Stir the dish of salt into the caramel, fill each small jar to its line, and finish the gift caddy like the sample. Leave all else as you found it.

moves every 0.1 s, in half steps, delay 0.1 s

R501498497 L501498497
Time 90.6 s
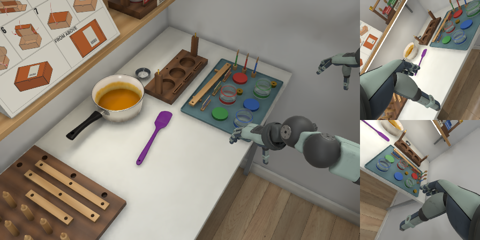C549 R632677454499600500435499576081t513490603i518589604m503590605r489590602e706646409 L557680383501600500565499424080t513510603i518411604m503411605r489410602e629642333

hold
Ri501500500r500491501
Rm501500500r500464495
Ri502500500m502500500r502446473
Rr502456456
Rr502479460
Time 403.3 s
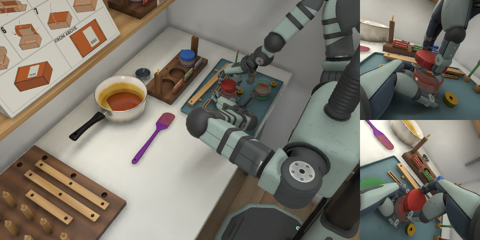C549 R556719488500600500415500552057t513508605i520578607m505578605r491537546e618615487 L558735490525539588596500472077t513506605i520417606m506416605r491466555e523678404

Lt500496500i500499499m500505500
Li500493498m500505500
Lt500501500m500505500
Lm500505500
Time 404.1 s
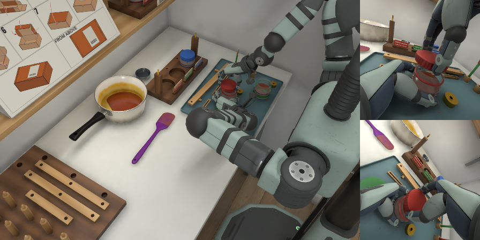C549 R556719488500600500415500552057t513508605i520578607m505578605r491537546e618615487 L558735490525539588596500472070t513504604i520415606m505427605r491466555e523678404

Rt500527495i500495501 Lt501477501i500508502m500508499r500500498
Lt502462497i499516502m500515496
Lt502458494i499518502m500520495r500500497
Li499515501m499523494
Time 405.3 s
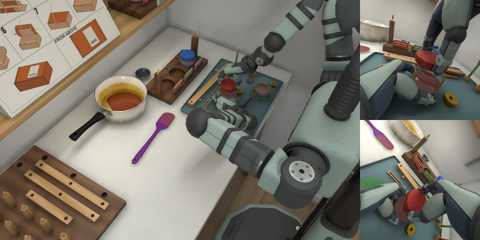C549 R556719488500600500415500552057t512508604i520578607m505578605r491537546e618615487 L558735490525539588596500472062t513500605i520423607m505428605r492466549e523678404

R505504497501500502500
R507506496503500501500
R509506495
R507506496 Lr500499499
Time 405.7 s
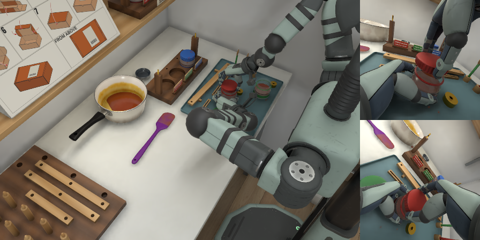C549 R557720488500600501415499552057t512508604i520578607m505578605r491537546e617615487 L558735490525539588596500472062t513500605i520423607m506428605r492465547e523678404

R504504498
R500502500
R499502503501500502500
R499504503
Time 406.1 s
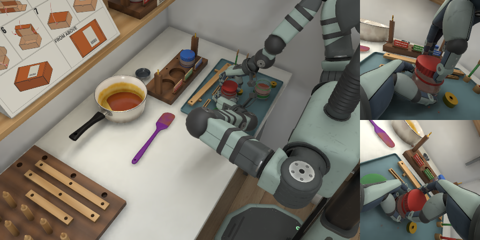C549 R558721488500600501415499552057t512508604i520578607m505578605r491537546e617616487 L558735490525539588596500472062t513500605i520423607m506428605r491464546e523678404

R500504500
R500502500t501527495i499495500m501479498
R500502500
R499502498
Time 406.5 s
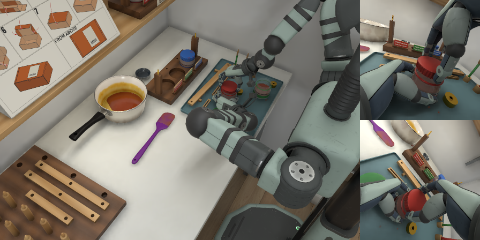C549 R557722489499600502415499552057t512508604i520578607m505578606r491537546e616617488 L558735490525539588596500472062t513500605i520423607m506428605r491464546e523678404

R500502496
R500502496
R500504496
R500504496
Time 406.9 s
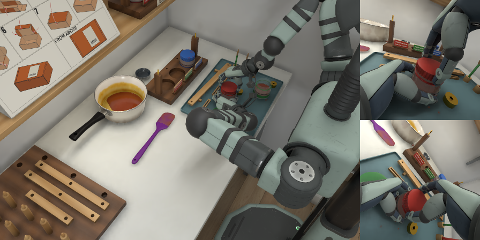C549 R557723489499600502415499552057t512508604i520578607m506578606r491537546e615617489 L558735490525539588596500472062t513500605i520423607m505428605r491464546e523678404

R501498497 L501498497
Rt503528495
hold
hold
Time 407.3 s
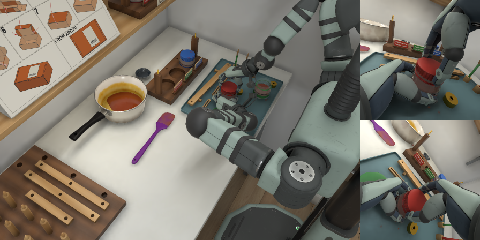C549 R558723489499600502415499552057t512508605i520578607m506578606r491537546e615617489 L558735490526539588596500472062t513500605i520423608m505428605r491464546e523678404

hold
hold
hold
hold
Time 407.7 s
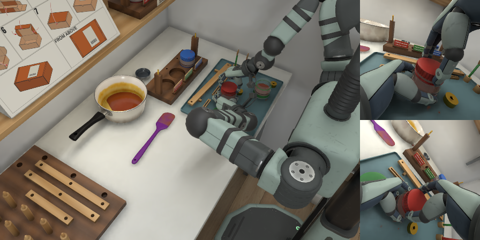C549 R558723489499600502415499552057t513508605i520578607m506578606r491537546e615617489 L558735490526539588596500472061t513500605i520423608m505428605r491464546e523678404

R498500496500522500500
R496500497500546500500
R495498496502566499500
R494500497502582499500
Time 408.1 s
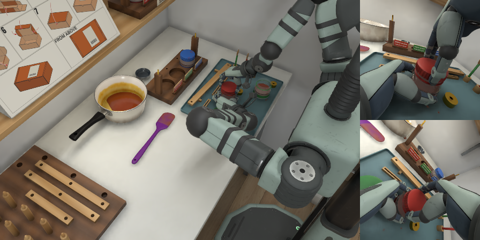C549 R557723489500600501428499569057t512508605i520578607m506578606r491537546e608615482 L558735490526539588596500472061t513500605i520423608m505428605r491464546e523678404

R495500498503590501500
R496500502501592502500
R497500504500596500500
R497500504500596500500
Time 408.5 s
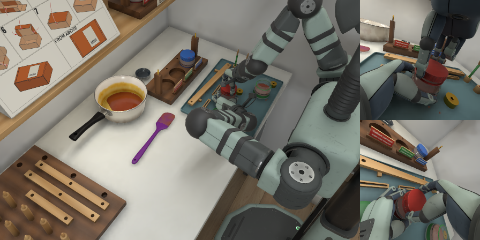C549 R556723489501600501484499599057t512508605i520578607m506578606r491537546e592615463 L558735490526539588596500472061t513500605i520423608m505428605r491464546e523678404

R499500503502596499500
R499500503502594499500
R500500504502594499500
R503500505502594499500t505527495m499479497 Li500511501
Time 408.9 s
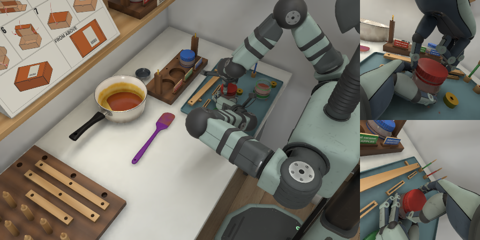C549 R556723490502600500551499586057t511509604i520578607m506578606r491537546e583622460 L558735490526539588596500472061t513500605i520423608m505428605r491464546e523678404

R503500505500596500500
R505500504501594502500
R504500503502578499500
R504500503502560499500
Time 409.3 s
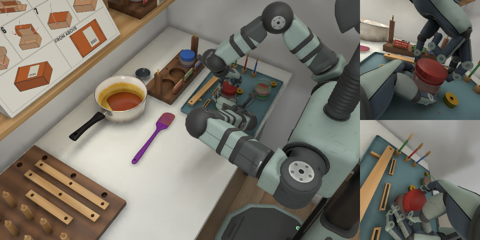C549 R556723491501600499591499543057t513509605i520578607m505578606r491537546e577630466 L558735490526539588596500472062t513500605i520422607m505428605r491464546e523678404

R503500501500550500500
R505500502500544500500
R503500501500526500500
R503500501500510500500
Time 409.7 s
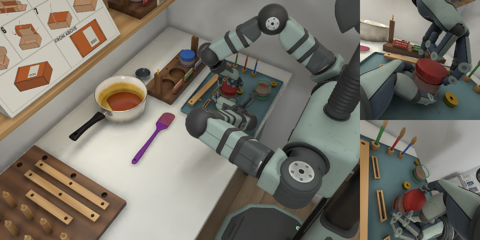C549 R556723491501600499600499503057t514509605i520578607m505578606r491537546e576635471 L558735490526539588596500472062t513500605i520422607m506428605r491464546e523678404

hold
hold
Rt502526495
Rt501520497i499496500m500484498
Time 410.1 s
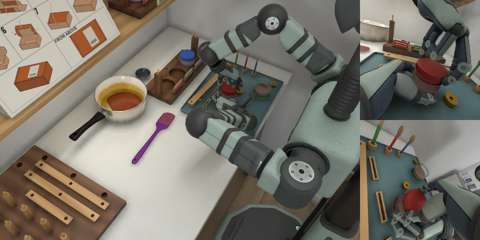C549 R556723491501600499600499501057t514509605i520578607m505578606r491537546e576636472 L558735490526539588596500472062t513500605i520422607m506428605r491464546e523678404

Rt500507500i500499500m500494500
Rt501500500i500501500m500501500
Rt501499500
R501500497500494500500i500501500
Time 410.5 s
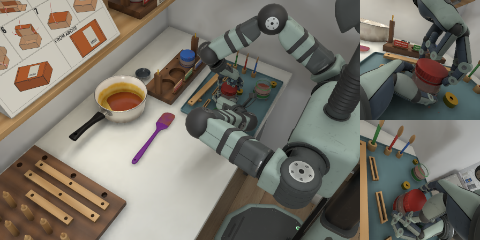C549 R556724492501600499600499501059t513508605i520579606m505580606r491537546e576636472 L558735490526539588596500472062t513500605i520422607m506428605r491464546e523678404

R503500496500474500500t500499500i500501500m500501500
R502498495500450500500t500497500i500503500m500502500
R502498492500424500500t499493500i500505499m501506500r500499502
R504498491500402500500t499491500i500506499m501505500r500499504
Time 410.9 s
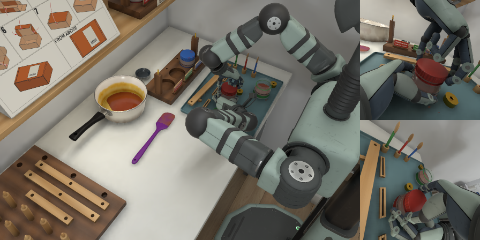C549 R556724491502600499596499527064t514505605i520582606m505582606r491536546e576634469 L558735490526539588596500472062t513500605i520422607m506428605r491464546e523678404

R505498493500394500500i500505499m501502500
R507498496501392502500m500499500r500499505
R505498497500392500500t500499500i500501500m500498500r500499504
R504498500500392500500m500497499r501499504 Li500510501m499520496
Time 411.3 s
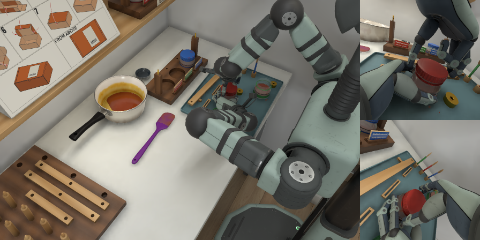C549 R557724490502600501549498587076t513497605i520587605m505585606r491535552e582624461 L558735490526539588596500472062t513500605i520423608m506428605r491464546e523678404

R502500499498392501500i500499500m500497499r501499503
R502500499498392501500t500501500
R500498500498394501500i500498500m500499500
R500498500499400503500i500498500
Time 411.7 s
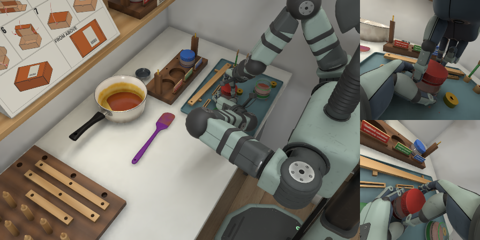C549 R557724490502600501471499596074t513497605i520585605m505582605r492534555e591616462 L558735490526539588596500472062t512500605i520422607m505428605r491464546e523678404

R500498500501420502500i500498500
R502498499501440502500i500497500
R502498499500448500500
R502500499500454500500
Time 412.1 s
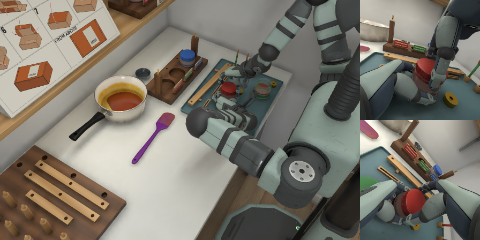C549 R557724490500600502428499570072t513498605i520583605m505581605r492534555e605614478 L558735490525539588596500472062t512500605i520422607m505428606r491464546e523678404

R502500499502472499500
hold
R498498496500498500500
hold
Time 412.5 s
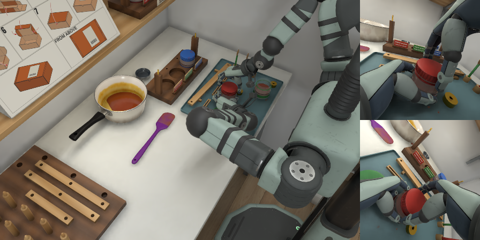C549 R557724491500600502415499553071t513498605i520581605m505581605r492534555e614616487 L558735490525539588596500472062t513500605i520422607m505428606r491464546e523678404

R501498497
hold
hold
hold
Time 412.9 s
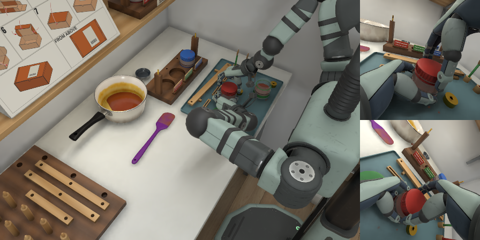C549 R557724490499600501415499552071t513498605i520581605m505581605r492534555e614616487 L558735490525539588596500472062t512500605i520422607m505428606r491464546e523678404

Rt500501500i500499500m500498500
Rt500504500i500495500m500495500
Rm500495500
Rt500504500i500495500m500495500
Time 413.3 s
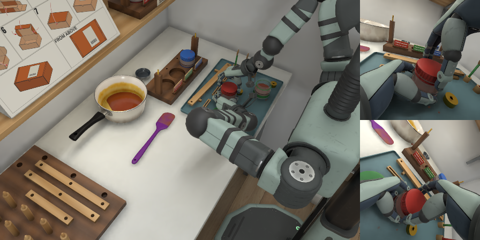C549 R557724490499600502415499552068t513499605i520580605m505579605r492534555e614616487 L558735490526539588596500472062t513500605i520422607m505428606r491464546e523678404

Rt500504500i500495500m500495500
Rt500501500i500495500m500495500
Rt500499500i501500500m500498500
Rt500514500i500494500m500494499r500500499
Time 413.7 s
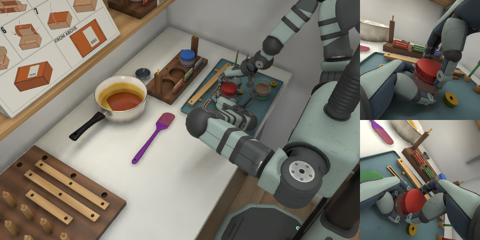C549 R557724490499600502415499552060t513502605i520575605m505574605r492534555e614616487 L558735490526539588596500472062t512500605i520422607m505428606r491464546e523678404

Rt501530497i499487500m500488498r500500498
Rt503543491i498480498m500481496r500500497
R501498497502502499500i498480498
R501498497502518499500t502541490i498478497m499479495r500500498
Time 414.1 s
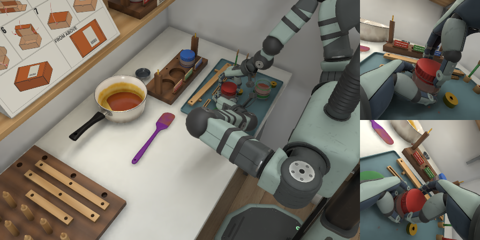C549 R557724490499600501415499552056t513505605i520574605m505573605r492534554e614616487 L558735490525539588596500472061t513499605i520423608m505428606r491464546e523678404

R501498497500540500500r500500498
R501498497500562500500r500500498
R501498497502580499500
R499498498503590501500m500479495r500500498e421510411
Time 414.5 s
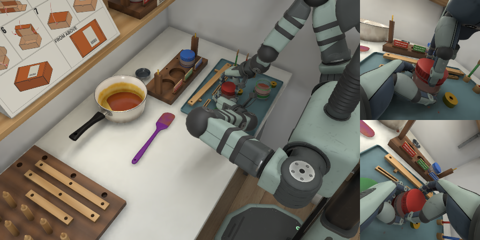C549 R557724490500600501432499573056t512505605i520573605m505573605r492534551e604614476 L558735490526539588596500472061t512499605i520423608m505428606r491464546e523678404

R501498497501592502500
R502498499501592502500
R503498501503594501500t504541489r500501498
R502498499502594499500
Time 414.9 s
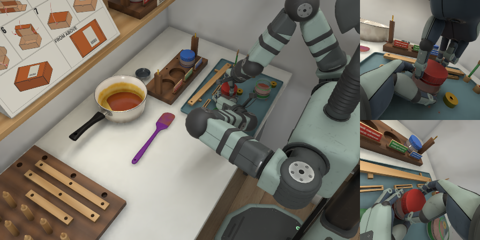C549 R557724490501600501499499600056t512505605i520573605m505573605r492534549e590617460 L558735490526539588596500472061t512499605i520423608m505428606r491464546e523678404

R501498497500592500500
R502498499500586500500
R504498498502578499500r499501499
R504498498502560499500 Lt504460494i499509501
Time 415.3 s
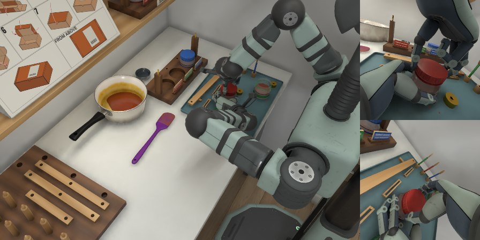C549 R557724490502600500561499580055t512505605i520573605m505573605r492535547e582623460 L558735490526539588596500472061t512499605i520423608m505427606r491464546e523678404

R504498498500540500500
R503498496500528500500
R503498496500524500500t509541490r500501500
R503498496500526500500
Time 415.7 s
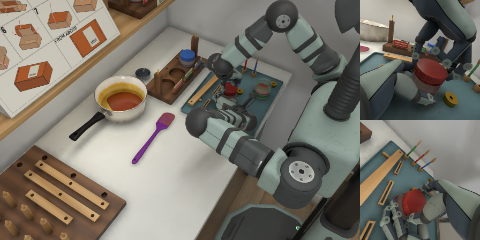C549 R557724490502600500580499561055t508505604i521573605m506574605r491536547e579627463 L558735490526539588596500472062t512499605i520422607m506427606r491464546e523678404

R504498498500526500500t511541490m499478495 L500500500
R502498499500522500500
R503498496500516500500t513541490i496479497
R503498496500512500500
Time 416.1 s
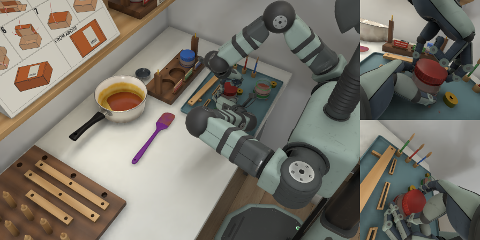C549 R557724491502600500588499547055t508505604i522572605m506574605r491537547e578629465 L558735490527539588596500471062t512499605i520422607m506427606r491464546e523677404

R503498496500510500500
R501498497500510500500t514541489
R501498497500512500500
R501498497500512500500t515541489 Lt506459494m498521495
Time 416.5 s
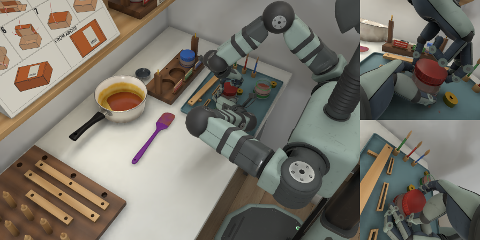C549 R557724490502600500591499542055t508505604i521572605m506574605r491537547e578630465 L558735490527539588596500471062t512499605i520422607m506427606r491464546e523677404

R501498497500512500500
R503498496500512500500t516541489
R503498496500514500500
R503498496500514500500
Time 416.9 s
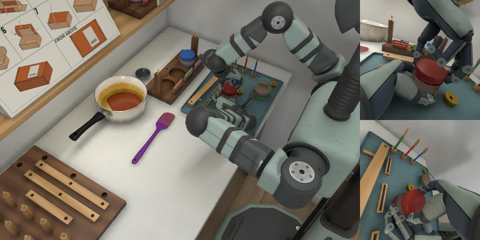C549 R557724490502600500593499536055t511505605i521573605m506574605r491537547e578631466 L558735490527539588596500470062t512499605i520422607m505427606r491464546e523677404

R502498499500514500500
R502498499500512500500
R501498497500512500500
R503498496500514500500t514541489i495478497m498478495
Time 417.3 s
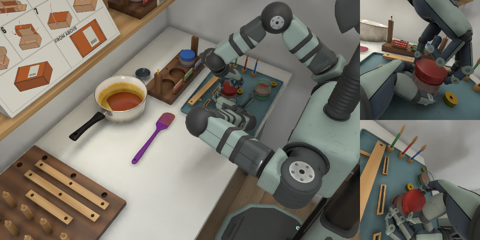C549 R557724491501600499595499530055t512505605i521573605m506574605r491537547e577631467 L558735490527539588595500470062t512499605i520422607m505427606r491464546e523677404

R501498497500514500500
R501498497500514500500
R503498496500514500500
R503498496500518500500 Lt504458493i499514501m500520494
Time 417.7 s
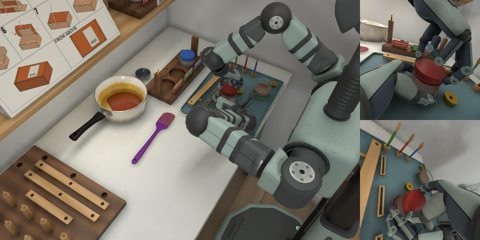C549 R557724491501600499597499523055t514505605i520572605m506574605r491537547e577632468 L558735490528539588595500470062t511499605i520422607m505427606r491464546e523677404

R501498497500500500500 L501498497500500500500
hold
hold
hold
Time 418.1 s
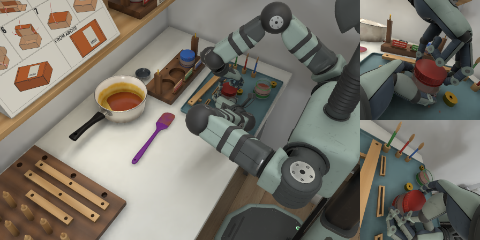C549 R557724491501600499597499524055t515505605i519572605m505573605r491537547e577632468 L558734490529539587595499468062t510499605i520422607m506427606r491464546e523675404

hold
L502500499
hold
Rt506526496i498487499m499487498 Lt503474499i499509501m499513497
